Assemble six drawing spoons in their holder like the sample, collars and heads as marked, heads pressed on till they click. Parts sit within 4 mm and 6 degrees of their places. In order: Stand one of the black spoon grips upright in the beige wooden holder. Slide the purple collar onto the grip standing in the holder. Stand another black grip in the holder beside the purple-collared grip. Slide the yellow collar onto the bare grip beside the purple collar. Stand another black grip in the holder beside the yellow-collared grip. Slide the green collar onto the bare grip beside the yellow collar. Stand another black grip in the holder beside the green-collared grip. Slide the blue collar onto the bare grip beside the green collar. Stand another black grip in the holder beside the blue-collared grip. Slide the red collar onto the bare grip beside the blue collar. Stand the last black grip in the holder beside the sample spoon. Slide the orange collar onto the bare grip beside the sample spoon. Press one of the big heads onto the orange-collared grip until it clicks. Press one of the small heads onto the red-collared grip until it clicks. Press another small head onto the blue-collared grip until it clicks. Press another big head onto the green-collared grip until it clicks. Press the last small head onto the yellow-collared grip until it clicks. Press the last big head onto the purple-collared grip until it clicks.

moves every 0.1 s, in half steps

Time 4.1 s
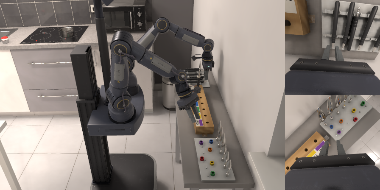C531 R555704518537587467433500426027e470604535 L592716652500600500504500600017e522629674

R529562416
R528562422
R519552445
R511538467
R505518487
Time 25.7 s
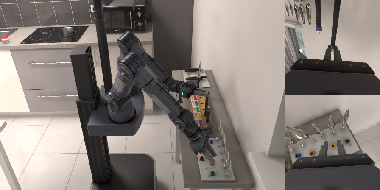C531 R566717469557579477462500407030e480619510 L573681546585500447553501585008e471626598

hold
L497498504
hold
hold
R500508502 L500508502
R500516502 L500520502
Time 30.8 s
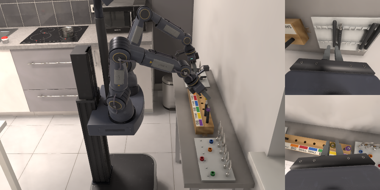C531 R573687548560579514521501402018e468608525 L579708665527596490513507599013e494609675

L545516601511490535500
L547516601511490535500
L550518598510492531500
L551522592510494522500
L541522570506496511500
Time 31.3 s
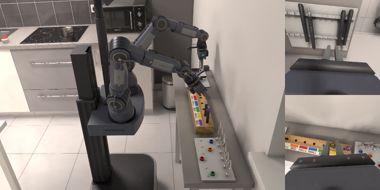C531 R573687548560579514521501402018e468608525 L592714690501600499505501600013e517625675

L530522545503498505500
L514512521
hold
hold
hold
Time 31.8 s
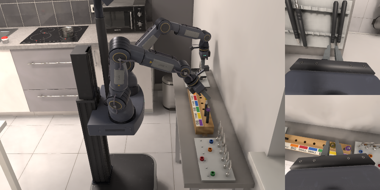C531 R573687548560579514521501402018e468608525 L594716695500600500504500600013e522631677

hold
hold
hold
R498500498 L498500498
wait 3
R498506500 L498512500
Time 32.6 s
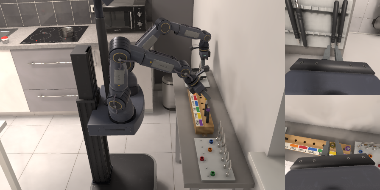C531 R573687547560579514521501402018e468608525 L595716694500600500504500600013e523631677

R498514500500500502500 L498524500
R498522502 L498528500
R498526502 L498522500
R498526500 L498518500
R498520500 L498516500
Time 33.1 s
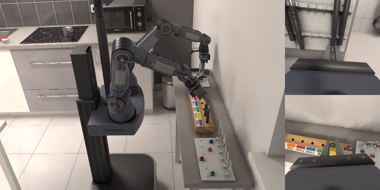C531 R573692547559580514521501402018e471608525 L595723694500600500504500600013e524633677

R498512500
hold
hold
R496498499500500500512 L498498500500500500487
hold
hold
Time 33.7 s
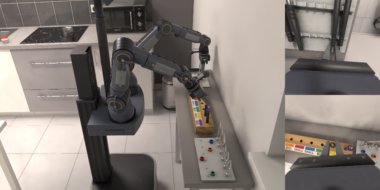C531 R573694547559580514521501402018e472608525 L595724694500600500504500600012e525633677

hold
hold
hold
hold
hold
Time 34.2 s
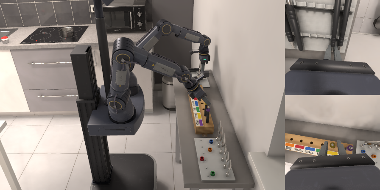C531 R573694547559580514521501402030e472608525 L595724694500600500504500600008e525633677

R490486498 L498482500
R479474492 L496466497500500498500
R471468472 L488454479498502489500
R468474445 L476452456494506480500
R470488414500502500500 L465450430491508474500
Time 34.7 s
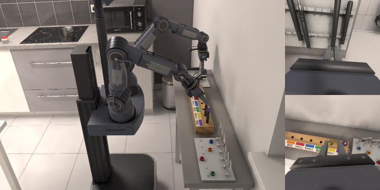C531 R569689543559580514521501402030e464607525 L593717691505600499505501600008e517626677

R476504395 L456454414490508469500
R480516386500504498500 L452458403488508467500
R483524384 L451460398488510467500
R482528386498502500500 L451462398488510467500
R486532387498502500500 L453464399488510467500
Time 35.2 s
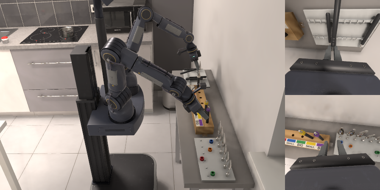C531 R563693513560579512519501402030e462608523 L581705665535593487515507599008e494610677

R486534387 L454464397488510467500
R488536387498504500500 L456464395488510467500
R492536390 L460464396488508467500
R495538393 L463464399488508467500
R496534407500502498500 L471470411489508471500
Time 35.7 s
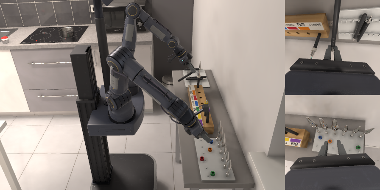C531 R561703484560579510517500401030e469615512 L571696638560576475526511596008e477604676

R497528422 L475474420491508474500
R499524433498504500500 L478478428492506478500
R505530425 L478474418493508476500
R510540412 L479468402490508469500
R507540424500502500500 L483466392491508465500
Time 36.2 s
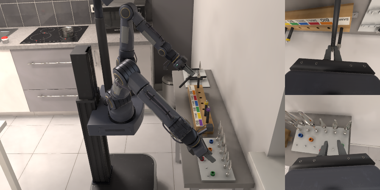C531 R562712462561579509515500401030e476625501 L565690616574558465535511593008e470601657

R506534450 L486466389489510463500
R503520476 L490466388489510465500
L496468387489510465500
R500498502 L507472385489510465500
L515476385487510465500
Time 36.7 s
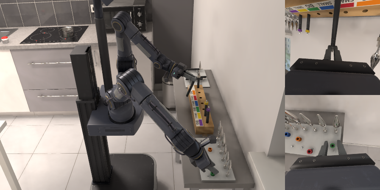C531 R563717455561579509514500401030e479631496 L564681585584529455545507589008e462608624

L526482391489510465500
L536488393489510465500
L535500417491508472500
L526510450494506480500
L515510477496504489500e516540460
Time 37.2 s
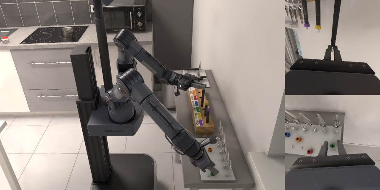C531 R564717455561579509514500401030e479631496 L573680562585502447553501585008e467624600

Le504520480
hold
hold
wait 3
L499498504
R499496504
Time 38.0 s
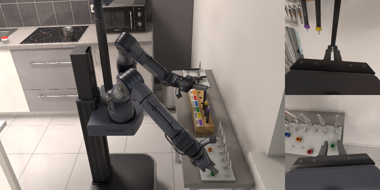C531 R564717455561579509514500401030e479631496 L573681561584500446554501584008e468626597

hold
L497498504
R498498502
R498500502 L497502504
R497510504500502498500 L498510502
R499516504 L498522502
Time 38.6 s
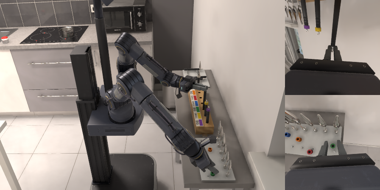C531 R564718455561579508513500401030e479631496 L573682561584500446553501584008e468627597

R499518504 L500534502
R500518502 L499542504
R497518504 L499544504
R498512502 L498538502
R498504502 L498520502
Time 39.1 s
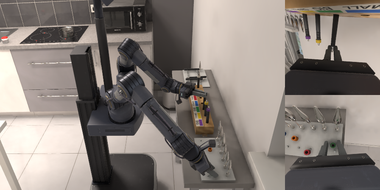C531 R564723455561579508513500401030e479633494 L574692561584500446554501584008e472633592

hold
hold
R499496504500500500484 L497498504500500500517
hold
R498498502
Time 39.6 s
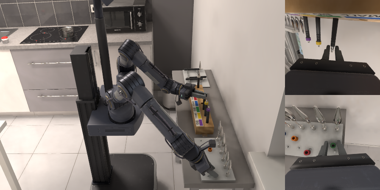C531 R564723456561579508513500401030e479633494 L574693561584500446554501584023e472634591

hold
hold
hold
hold
hold
hold
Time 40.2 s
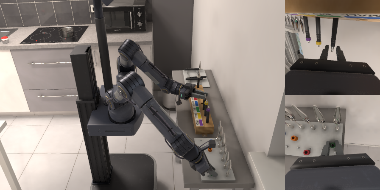C531 R564723455561579508513500401018e479633494 L574693561584500446554501584025e472634591

R500486502 L486498509
R499472506 L471498521500498502500
R498456522 L461502539502490509500
R497450544500498500500 L460504557507482518500e451468523
R496448573 L466508575510478522500
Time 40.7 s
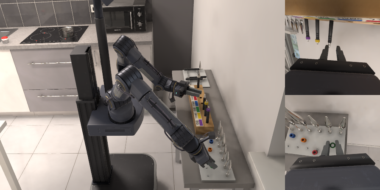C531 R564716459561579509513500401018e477628498 L567694568588507452548502588025e466629594

R493454595500496500500 L474510587511474525500
R493458607 L483512596513472527500
R491462606 L489512596513474527500e485454554
R491464606500498500500 L494512599513476527500e500452561
R490466608500496500500 L500514602515476527500
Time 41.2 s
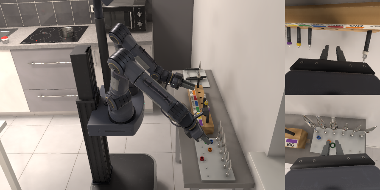C531 R562705488561579510516500401018e470615512 L563697595591535477524500597025e460617608

R493466607 L504512603514478529500
R492466609 L508512604516478530500
R497466607500498500500 L513514609516480530500
R498466610500496500500 L516514611516482532500
R502466609 L522514615514486533500
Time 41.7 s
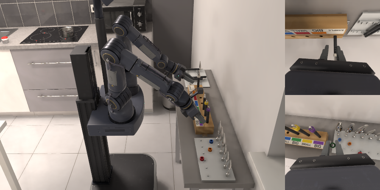C531 R561696516561579511518500402018e462608523 L566701622579561499508491599025e464610620

R505466607502498500500 L524512613514488533500
R509468608502498500500 L528514614512488533500
R515468609500496500500 L528514612510490533500
R521468608 L531514610507494534500
R526472605 L532512606503496533500
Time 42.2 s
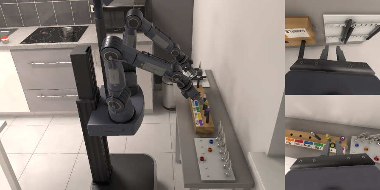C531 R564689541560579512520500402018e460606526 L573705648560580510505484599025e480606636

R534476603502498500500 L535512607501496535500
R538482595 L536514605499496535500
R533492570 L537514601497498534500
R524502544500500498500 L537514601493498533500
R512506521 L539516600491496535500
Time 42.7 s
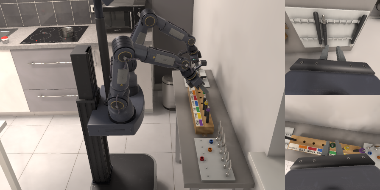C531 R573686562560579514521500402018e471607527 L583709675532594510507488599025e500611653

L539518600491496535500
L538520593489496533500
L537522589490494531500
L527526567491494525500
L516524542493496515500
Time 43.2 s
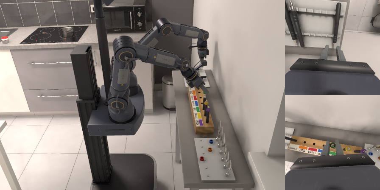C531 R574687563560578514521500402018e472608528 L593715699502600501505499600025e524630667

L505512517497498505500
hold
hold
hold
L500498502
L500498502500500500500
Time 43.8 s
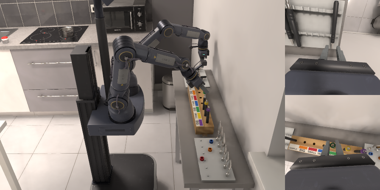C531 R573687563560578514521501402018e472608528 L594716700501600500504500600025e526633669

L498498500
R498500498
hold
hold
R496498499
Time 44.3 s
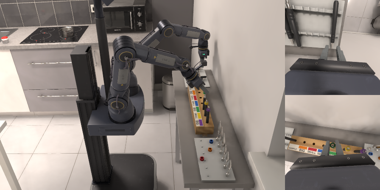C531 R574687562560578514521501402018e472608528 L594716700501600500504500600025e526633669

hold
R498502500 L498506500
R500510500500500502500 L498518500
R500518500 L498526500
R500522500e518506493 L498526500
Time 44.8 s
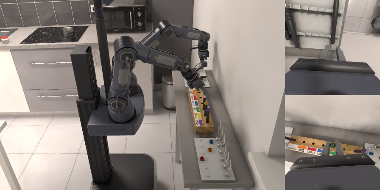C531 R574688562560579514521501402018e473608528 L594719700501600500504500600025e527634669

R498524500 L498522500
R496522499 L498516500
R496516501 L498510500
hold
hold
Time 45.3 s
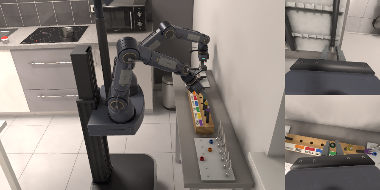C531 R573694562560579514521501402018e476609527 L594724700501600500504500600025e528636669

hold
R498498500500500500512 L498498500500500500475
hold
hold
hold
hold
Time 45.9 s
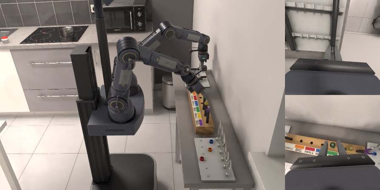C531 R573694562560579514521501402030e476609527 L594724700500600500504500600009e528636669

hold
hold
hold
hold
hold
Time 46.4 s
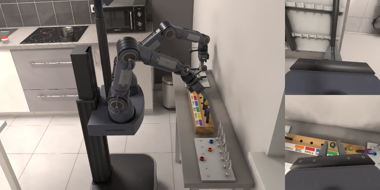C531 R573694562560579514521501402030e476609527 L594724700500600500504500600008e528636669

hold
L498498498
L496498497
hold
L498498498
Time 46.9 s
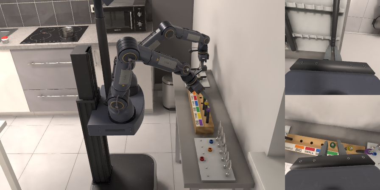C531 R573694562560579514521501402030e476609527 L594724700500600500504500600008e528635669

hold
hold
hold
hold
hold
hold
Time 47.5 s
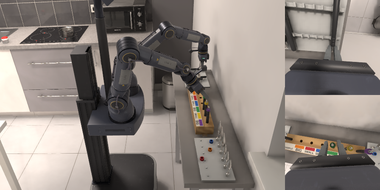C531 R573694562560579514521501402030e476609527 L594724700500600500504500600008e528635669

R490486498 L498482500
R479476492 L495466497500500498500
R462474476 L484452480498502489500
R453486458 L470452459496502479500
R448506432 L456448436496504471500e411410476
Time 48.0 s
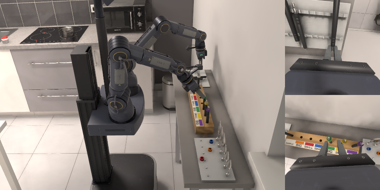C531 R567690558560579513521500402030e466607526 L591716696508600498505501600008e520626667

R452526415 L447452418495504466500
R464538405500502500500 L446458405493504464500
R475544401500504500500 L446460401493506464500
R488548396500510500500 L451460398493506462500
R501548396500516500500 L456462397493506462500
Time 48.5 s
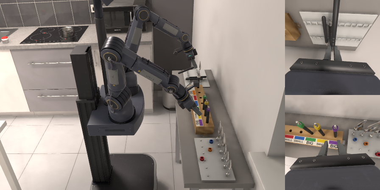C531 R560701531560579511516501401030e461607525 L577703669543590492511504599008e491607666

R518548400498520500500 L460462394493506462500
R532546404498520500500 L464462395493506464500
R545548411498518500500 L469460390493506462500
R551548419498518500500 L472460386493506462500
R544540446498514500500 L476460385493506462500
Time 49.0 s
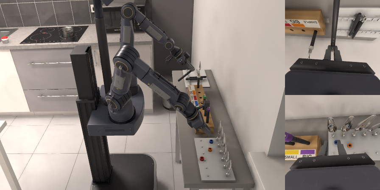C531 R570714507561579500499500400030e475614516 L569694641570570484517505598008e472602664

R528530471498510498500 L481460384494506460500
R512514490498506498500 L485460383492506460500e473500413
L490462386492506460500e482508409
R499498504500500500500 L496464387494506460500e486516397
L503466384494506460500
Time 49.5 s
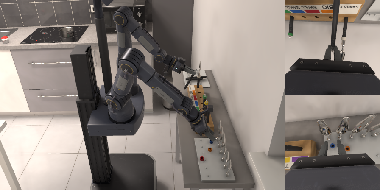C531 R573717505562579498496500400030e481616514 L567684610589540478523503597008e464603640

L509468384494506460500
L513472384493506462500
L519478386493506462500
L525486389493506462500
L523500417494506470500
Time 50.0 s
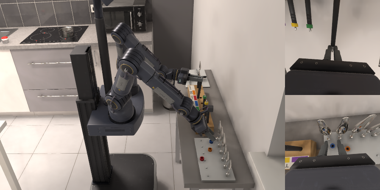C531 R573717505562579498496500400030e481616514 L573679580596506472528499596008e463617608

L514510452496504481500e513554435
L506508481498502489500
hold
hold
hold
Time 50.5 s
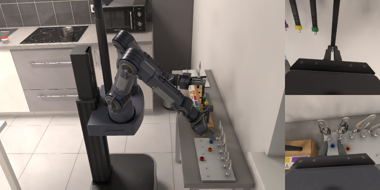C531 R573717505562579498496500400030e481616514 L574681576596500470530499596008e465624599

hold
hold
L499498506
R499496504
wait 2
R498498502
R498500502 L498500502
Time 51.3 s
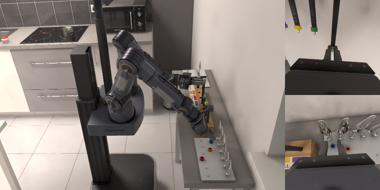C531 R573717505562579498496500400030e481616515 L574681576596500471529499596008e465624599

R497508504 L498508502
R499516504 L497520504
R499520504 L497534504
R500518502 L500542502
R498516502 L500544502
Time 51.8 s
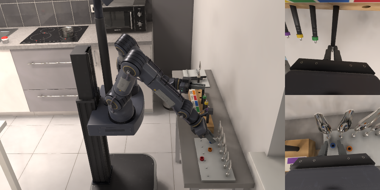C531 R573721505562579498496500400030e483618513 L575689576596500471529499596008e468628596

R500512502 L498538502
R499508504 L497524504
R497502504 L497508504
hold
R498496502500500500484 L498498502500500500517
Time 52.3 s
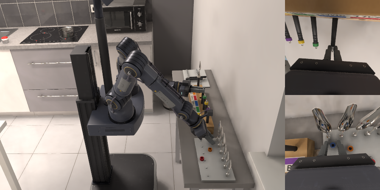C531 R573723506562579498496500400030e484619512 L574693576596500470529499596008e470632593

hold
hold
hold
hold
hold
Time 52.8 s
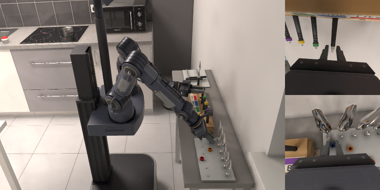C531 R573723506562579498496500400018e484619512 L574693576596500470530499596025e470632593

hold
hold
hold
hold
R500486502 L484500507
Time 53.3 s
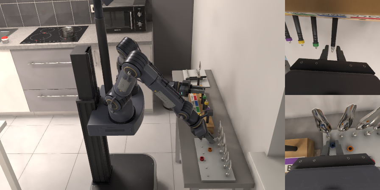C531 R573723506561579498496500400018e484619512 L574693576596500471529499596025e470632593

R497472505 L469500514498500502500
R484456519 L457502532494500509500
R470446537500498500500 L457506552491500516500
R461440561500494500500 L465512581487500524500
R459438583500490500500 L475518601484498529492e535442570
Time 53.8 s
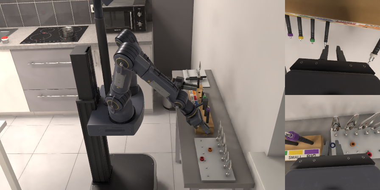C531 R568712512562579499498500400018e475612519 L565695587595508470529507595025e469623600

R464440597500488500500 L486520609483498531500e552444584
R471442602500488500500 L494520611483500531500e564446599
R483444603500488500500 L502518609482500529500
R495444605500488500500 L506518609481498531500
R505446607500488500500 L510518610483498531500
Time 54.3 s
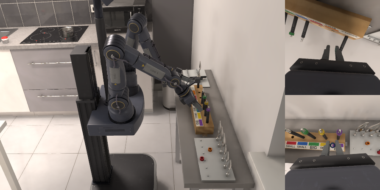C531 R562696541561579506510500400018e463606528 L565701618589532468521532592017e484610627

R512448611500488500500 L514518611483500531500e536472644
R523452609500488500500 L517518606483500531500e521484637
R531456608500488500500 L519518606483500531500e512492631
R538466606500488500500 L522518604484500529500e507500616
R539476602500490500500 L525518607486500530500e508508593
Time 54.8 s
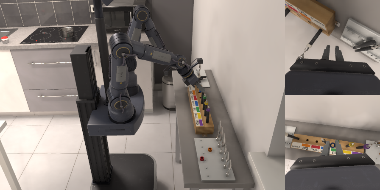C531 R570685569560579512520500402018e469605532 L571706646578549462510550586017e490606662

R532494576 L528520604489500524500e518514563
R521508547502498498500 L528522602492500519500e535520540
R509510518 L532526596494500511500e553528523
R501504504 L533528588e562532515
L526528562
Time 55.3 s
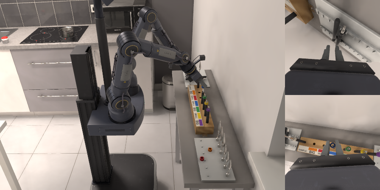C531 R574686578560579514522501402018e477606537 L579712671572556459503556583017e500612673

L518524534
L508514510
L502504502
hold
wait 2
L498498498
